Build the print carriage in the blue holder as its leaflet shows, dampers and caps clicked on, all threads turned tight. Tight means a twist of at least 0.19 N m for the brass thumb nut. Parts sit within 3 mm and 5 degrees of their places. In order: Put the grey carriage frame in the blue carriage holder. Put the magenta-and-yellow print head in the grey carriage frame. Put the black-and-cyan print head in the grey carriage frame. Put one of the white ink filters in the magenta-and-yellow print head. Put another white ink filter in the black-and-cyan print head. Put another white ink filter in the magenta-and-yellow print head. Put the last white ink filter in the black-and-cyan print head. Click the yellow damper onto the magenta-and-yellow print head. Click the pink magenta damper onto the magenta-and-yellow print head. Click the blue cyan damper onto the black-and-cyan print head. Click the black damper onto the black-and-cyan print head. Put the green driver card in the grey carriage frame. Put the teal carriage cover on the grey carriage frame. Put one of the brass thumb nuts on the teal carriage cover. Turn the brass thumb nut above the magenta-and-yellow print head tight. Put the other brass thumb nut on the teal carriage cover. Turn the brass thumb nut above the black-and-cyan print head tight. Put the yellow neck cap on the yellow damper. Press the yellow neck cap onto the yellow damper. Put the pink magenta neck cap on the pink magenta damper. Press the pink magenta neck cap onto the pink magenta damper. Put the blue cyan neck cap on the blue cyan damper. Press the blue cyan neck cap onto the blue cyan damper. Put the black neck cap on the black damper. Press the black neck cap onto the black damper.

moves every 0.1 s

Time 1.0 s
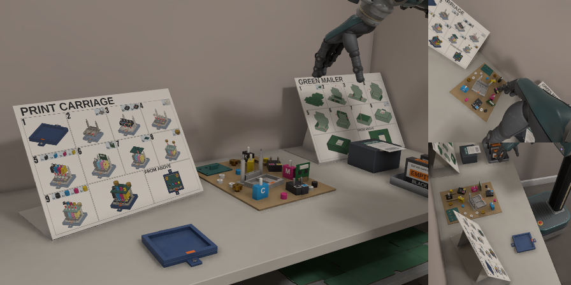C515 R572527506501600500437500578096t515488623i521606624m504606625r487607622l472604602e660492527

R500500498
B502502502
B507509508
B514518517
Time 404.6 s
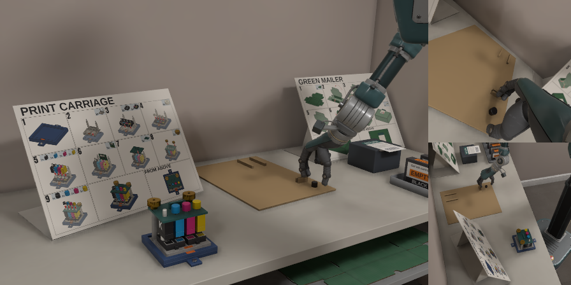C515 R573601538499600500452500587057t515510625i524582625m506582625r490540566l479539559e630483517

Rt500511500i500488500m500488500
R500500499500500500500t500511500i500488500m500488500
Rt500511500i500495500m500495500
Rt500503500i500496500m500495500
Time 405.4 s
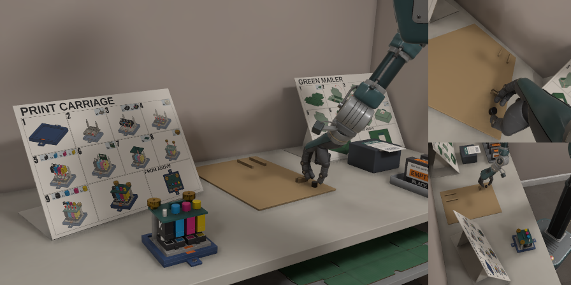C515 R573601538500600500452500588024t516528624i523566625m506567625r490540565l479539559e630483517

R500502499i500501500m500500501r500500501l500500501
R500504499r500500501l500500501
R500506498
R500507498m500500499
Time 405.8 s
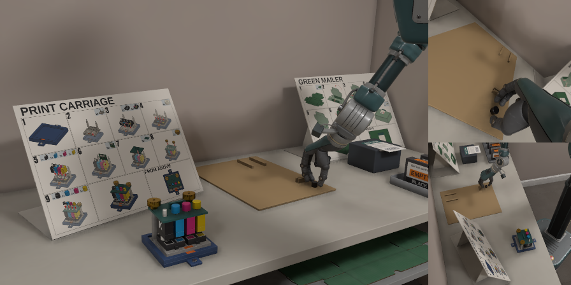C515 R573603538500600500452500588027t515526625i524568625m506568626r490540566l479539560e630485516

R501505499
R500503499500500500500
R500501499
hold
Rm500501501
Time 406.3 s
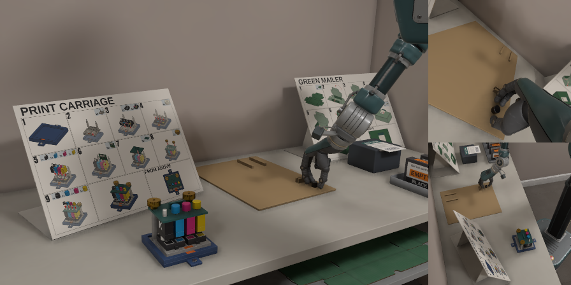C515 R573604538500600500452500588027t515526625i524568625m506567625r490540566l479539560e630487516

hold
Rt500503500i500498500m500499501
Rt500506500i500495500m500495500
hold
Rt500506500i500495500m500494500
Rt500506500i500495500m500495500
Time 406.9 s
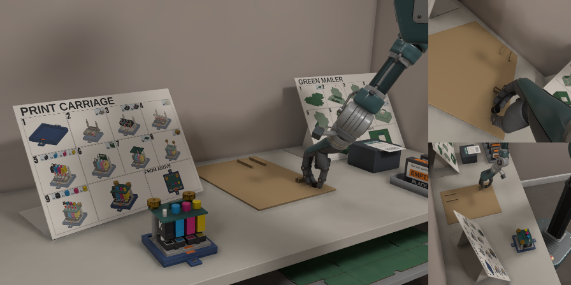C515 R573604538500600500452500588017t515530625i524563625m506562625r490540566l479539560e630486516

Rt500506500i500495500m500495500
Rt500507500i500495500m500494500
Rt500502499i500499500m500494500
Rt500505498i499498499m500498499
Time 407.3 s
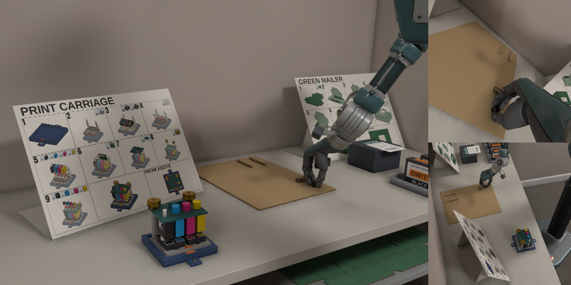C515 R573604538500600500452500588010t515533626i524559626m506557626r490540566l479539560e630486516

Rt501510497i499496499m500498498r500500498l500500499
Rt501515496i499494498m500497497r500500497l501500497
Rm500496497r500500497
R500499498m499495497r500500497l501501497
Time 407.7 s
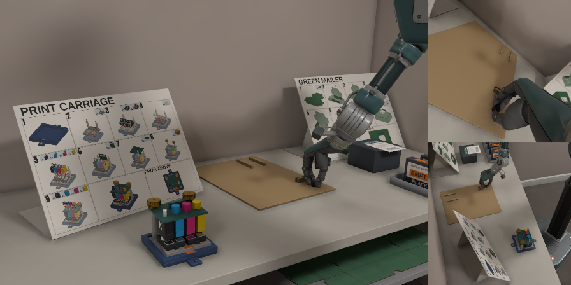C515 R573604538500600500452500588008t514535625i524559626m507557625r490540563l479539557e630487516

R499494498t502512496i498493497r500500497
R497488496r500500497l500500498
R488483487r500500497l500500498
R478480477
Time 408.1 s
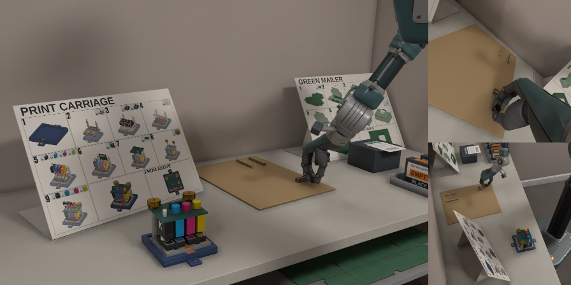C515 R571600536500600500452500588008t514536624i524559625m506557625r490540560l479540554e630484516

R468481467i499493498r500501497l500501498
R463483462
R461485459
R461486459r500501498l500501498
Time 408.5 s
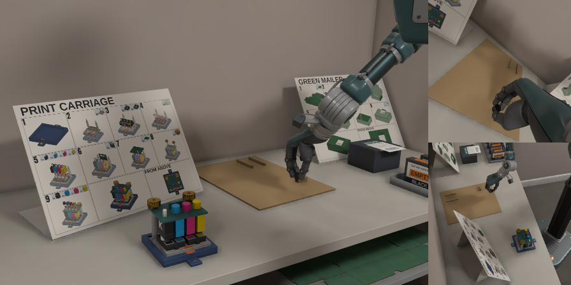C515 R556593522500600500452500588007t515536624i524559625m506557625r490541557l478541553e629489516

R460488459e487533494
R460489459e482536492
R460488459i498492497r499502499
R461488458
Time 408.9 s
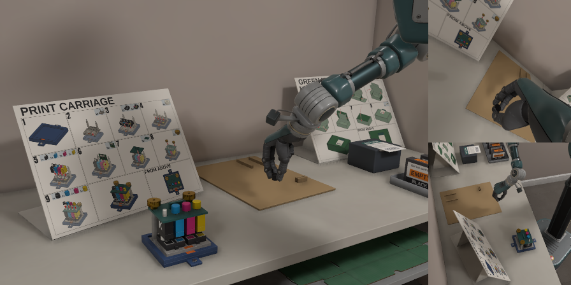C515 R538588505500600500452500588007t515536624i524559625m506557625r490542556l478542551e621505512

R460488458
R460489459
R460489459e461535482
R461489459
